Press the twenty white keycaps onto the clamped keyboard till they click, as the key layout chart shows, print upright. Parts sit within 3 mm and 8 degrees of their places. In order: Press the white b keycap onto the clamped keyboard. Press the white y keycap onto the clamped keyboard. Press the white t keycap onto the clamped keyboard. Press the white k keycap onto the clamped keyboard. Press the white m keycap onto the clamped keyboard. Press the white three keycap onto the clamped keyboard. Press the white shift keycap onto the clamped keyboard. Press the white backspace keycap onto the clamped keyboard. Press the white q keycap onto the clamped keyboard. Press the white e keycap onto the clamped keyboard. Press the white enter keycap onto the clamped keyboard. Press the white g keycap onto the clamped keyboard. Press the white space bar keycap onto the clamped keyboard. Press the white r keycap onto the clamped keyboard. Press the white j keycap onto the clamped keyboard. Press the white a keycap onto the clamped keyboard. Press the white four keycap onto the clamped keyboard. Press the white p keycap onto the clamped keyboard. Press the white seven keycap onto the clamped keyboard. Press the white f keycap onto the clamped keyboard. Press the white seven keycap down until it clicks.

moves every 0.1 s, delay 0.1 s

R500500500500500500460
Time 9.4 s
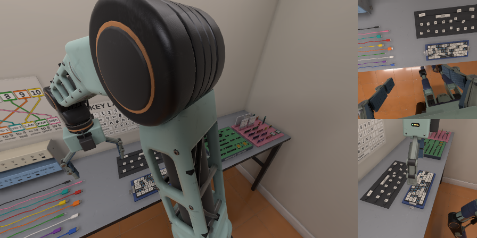C534 R426604326499600500582500557138e494506279

R503502506500501500460
R508505516500501500460
R513509527500502500460
R516513534500503500460
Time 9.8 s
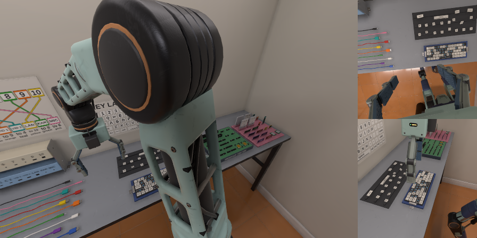C534 R428606331499600500583500557112e494506281

R518516537500503500460
R518517537500503500460
R518519537500503500460
R518520537501503500465
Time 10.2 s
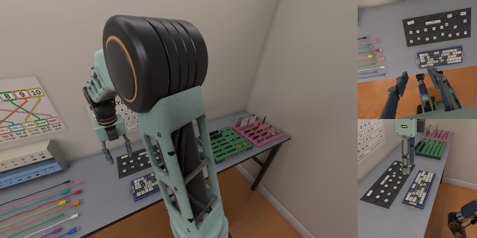C534 R436613347499600500585501553054e492508288

R519522538501503500500
R518523536500503500500
R518525537500503499500
R517526536501503499500
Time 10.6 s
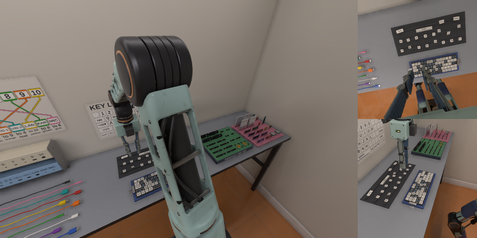C534 R443622362500600499587501549026e489512299

R518527536501503500500
R518529537501503500500
R516526532501503500500
R512522525
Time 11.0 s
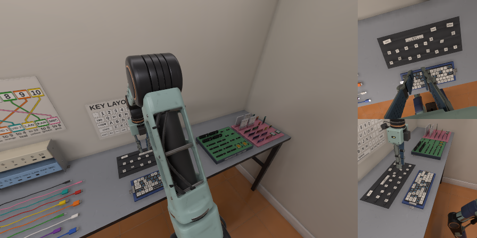C534 R452635380501600499590500544026e486520312

R508514515501501500500
R503506506
hold
hold
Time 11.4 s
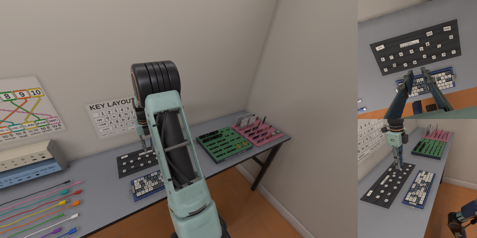C534 R454640385500600500590500543026e485524318

R499503500
R497521501
R494540500500501500500
R492550500
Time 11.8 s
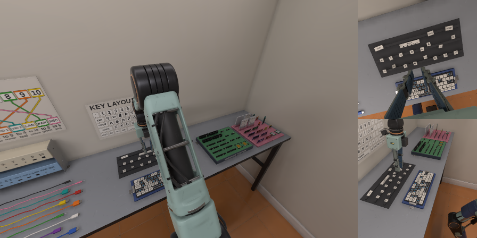C534 R453647386501600500590500543026e484526320

R493547500
R496529500
R499509500
hold
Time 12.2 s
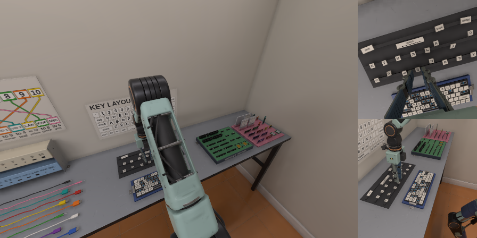C534 R451663386501600500591500542026e479535327

hold
R501507500500502500500
R502514500500504500500
R501515500
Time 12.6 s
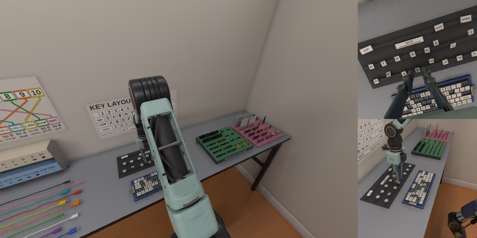C534 R451663386500600500591500541026e479535327

R500511501
R500506500
hold
R500501500500500500485
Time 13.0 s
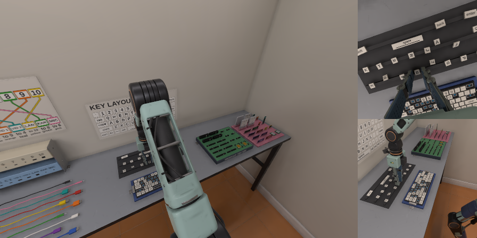C534 R451669386500600500592500539026e478538329

hold
hold
hold
R500499500
R500491500500500500494
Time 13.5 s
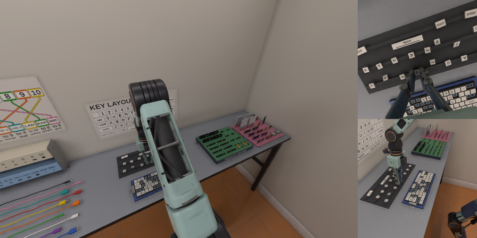C534 R451669386500600500592500539015e478538329

R501483499
R506484490
R512488480
R517491472500499500500
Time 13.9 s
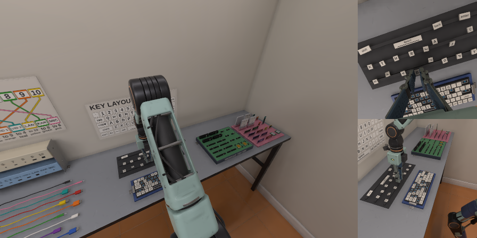C534 R452663384500600500592500539015e480534326

R520492467
R521496464499498500500
R521499463
R521503463499498500500
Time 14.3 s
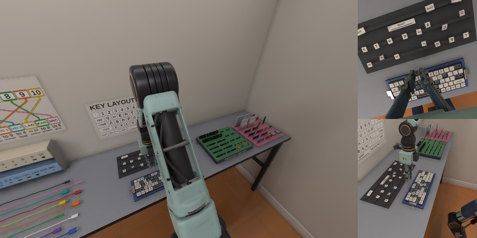C534 R461660370500600500591500541015e485524318

R520506465
R518508471
R513508479
R506505489500499499500
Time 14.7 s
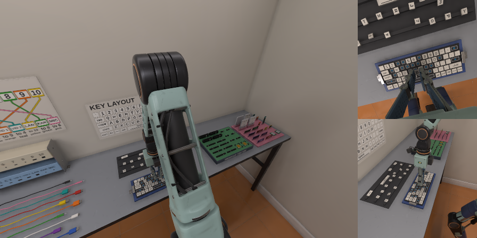C534 R469663355500600500591500542015e489519312

hold
R500500500
hold
R500501500
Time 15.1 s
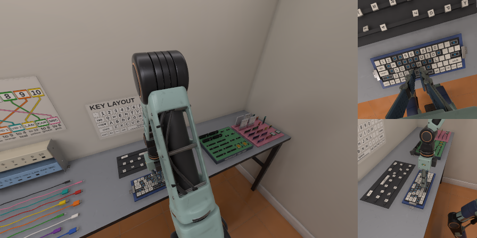C534 R471664352500600500590499543015e489519312

R501505500
R502510500
R501508500
R500504500500500500510
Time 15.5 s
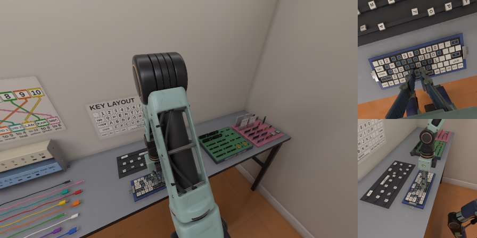C534 R471666353500600500590499543015e488520313

R500501500500500500505
R500500500
hold
hold
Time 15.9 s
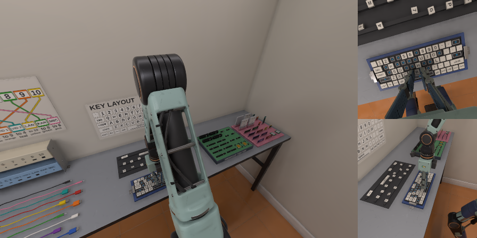C534 R472667353500600500590500543020e488521314

R500497500
R500494500500500500488
R500495500
hold
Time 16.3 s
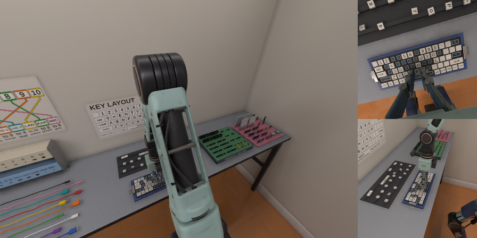C534 R472666352500600500590500543015e489520313

hold
R500501500
R500508500
R500515500
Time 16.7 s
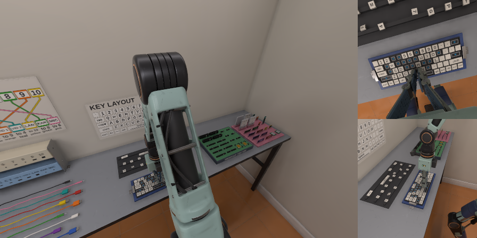C534 R472666352500600500590500543007e489520313

R500512500
hold
hold
R500499500
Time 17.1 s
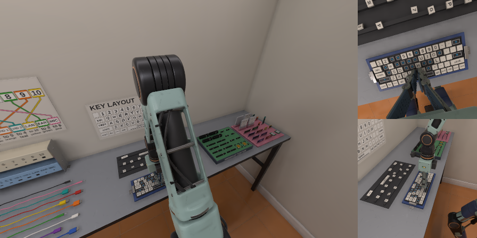C534 R471668353500600501590499543006e487521315

R500491502499500500519
R505486512
R511486526
R516489538
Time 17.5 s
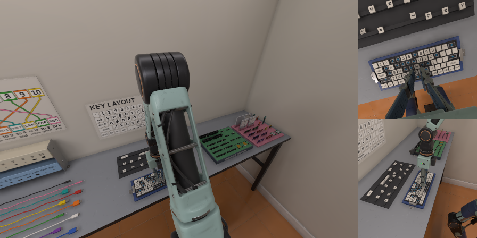C534 R473664355501600500590499543018e490519313

R519490544
R520492546
R520495547
R520498547
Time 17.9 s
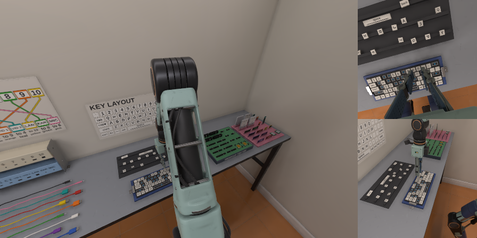C534 R481659376500600499590500543025e495523320

R520501546
R520504547
R520506546501501500500
R516507538
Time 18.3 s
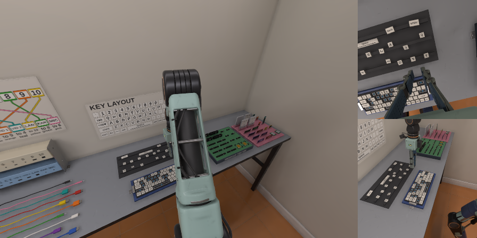C534 R490660396500600499590500543025e499531330

R511507527
R506504515
hold
R500500500
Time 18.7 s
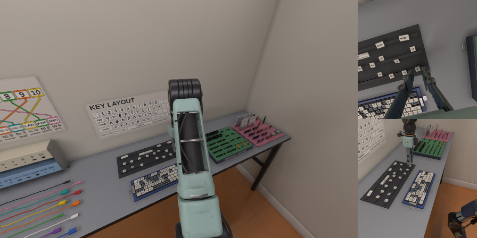C534 R495662406500600499591500542025e502539337

hold
R500501501
R500507501500499500500
R501514501500498500500
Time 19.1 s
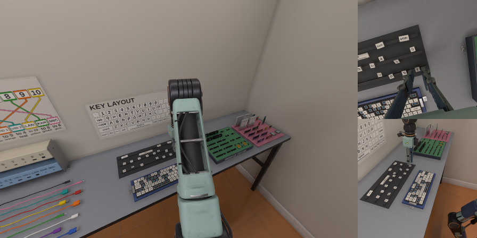C534 R495663407500600500590500543025e502539338

R501516501
R500511501
R500507500
hold
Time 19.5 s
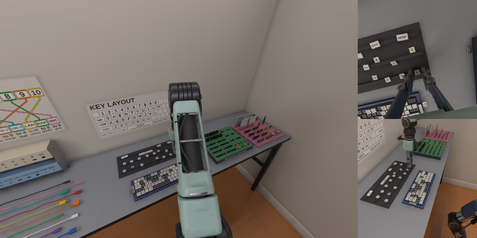C534 R495668407500600500590500544025e502543340

R500501500500500500490
R500501500500500500486
hold
hold
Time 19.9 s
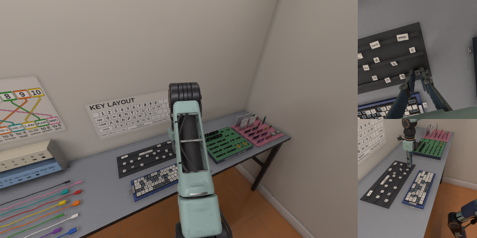C534 R495669407500600500590500544016e502543340

R500499499
R500492499500500500494
R499484499
R494483490
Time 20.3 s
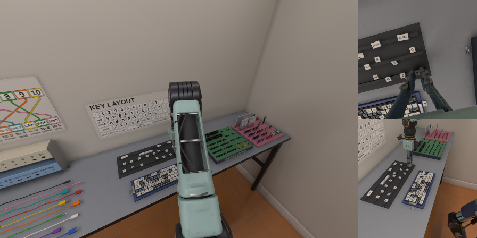C534 R495666407500600500590500544015e502542339

R487488478
R481491469
R478492463
R477494461499501500500
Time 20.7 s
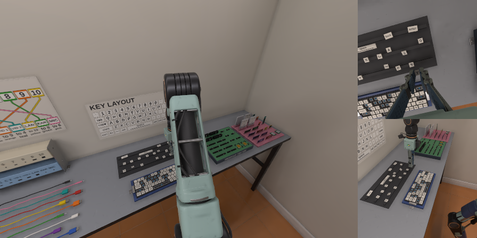C534 R489661396500600501590499544015e499534333

R477497460
R477500461
R477502461
R477505462
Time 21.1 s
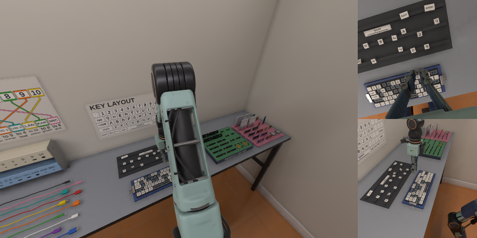C534 R478660379500600500590500543015e494526323

R478508463
R482508469
R486508476
R493505488
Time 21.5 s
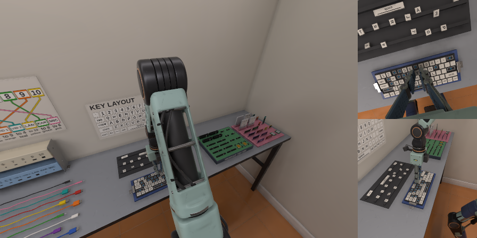C534 R470663365500600500590500543015e489522317

R497502496
hold
hold
R500505500
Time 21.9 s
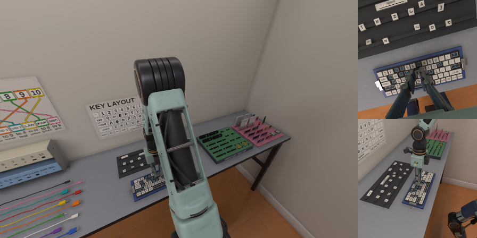C534 R468664362500600500590500543015e488522317

R500509501
R500507501
R500503500500500500510
R500500500500500500505
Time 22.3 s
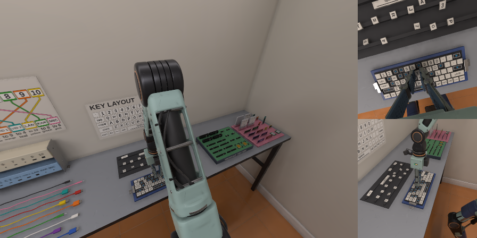C534 R468667362500600500590500543015e487524318

R500500500
hold
hold
R500497500
R500494500500500500488
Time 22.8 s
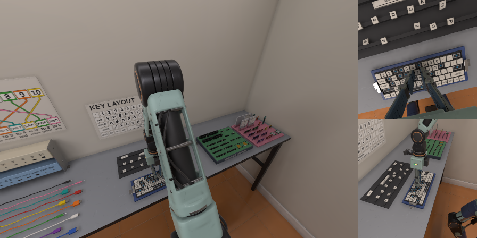C534 R468667362500600500590500543020e487524318

R500495500
hold
hold
R500501500
R500508499
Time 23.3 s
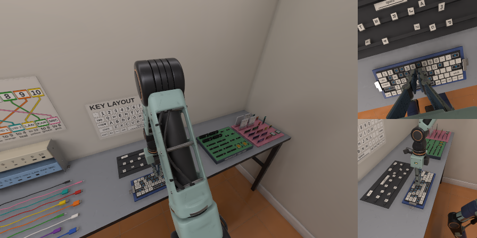C534 R468665362500600500590500543007e487523317

R500515499
R500512500
R500509500
hold
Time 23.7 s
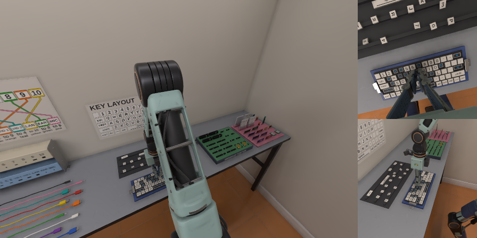C534 R468668362500600500590500543007e486524320

hold
R500499500
R498491501500500499518
R489486506
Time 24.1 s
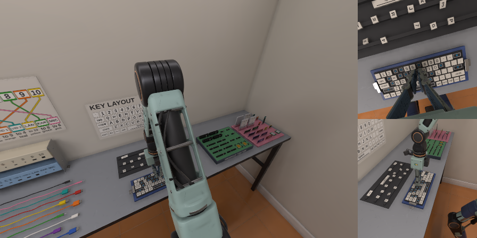C534 R468667362500600500590500543007e487524318

R478486512500499500500
R468489519500498500500
R463490521500498500500
R460492522500498500500
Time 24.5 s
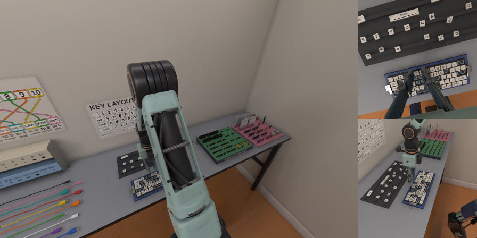C534 R457661368500600500589500545025e484524317

R460495522500497500500
R460498522
R460500522501498501500
R461504522501497501500
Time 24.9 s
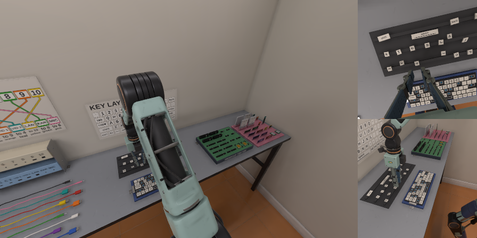C534 R440659377501600499588500548025e476531321

R462506521
R468507517500498500500
R477507512
R488504507501499501500
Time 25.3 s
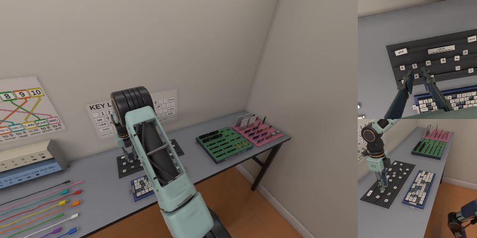C534 R424661385501600499586500551025e467542326

R497501502
hold
R500500500
R500502501
